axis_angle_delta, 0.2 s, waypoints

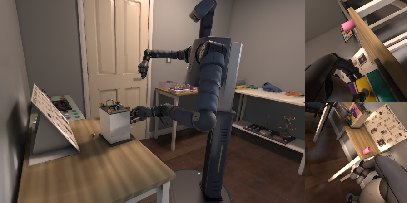R 420 -430 268, 0 0 -100, 34 94 0, 29, tips 15 25 124, 24 69 125, 6 69 125, -10 40 66, -22 40 59. L 472 160 77, 77 58 -26, -60 80 0, 27, tips 15 -26 125, 24 -68 125, 6 -68 125, -10 -40 64, -22 -39 59. Base. Camera 353 1054 437, -1 -97 -26, -100 0 3

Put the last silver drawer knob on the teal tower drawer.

right position: 0.0 0.0 0.0; gripper: 2.9; thumb: 0.0 0.0 0.0; index: 0.0 0.0 0.0; middle: 0.0 0.0 0.0; ring: 0.0 0.0 0.0; little: 0.0 0.0 0.0
left position: 2.8 -3.6 1.6; rotation: -0.83 0.41 0.37 1.4; gripper: 2.7; thumb: 0.0 0.0 0.0; index: 0.0 0.0 0.0; middle: 0.0 0.0 0.0; ring: 0.0 0.0 0.2; little: 0.0 0.0 0.0
base: 0.0 0.0 0.0
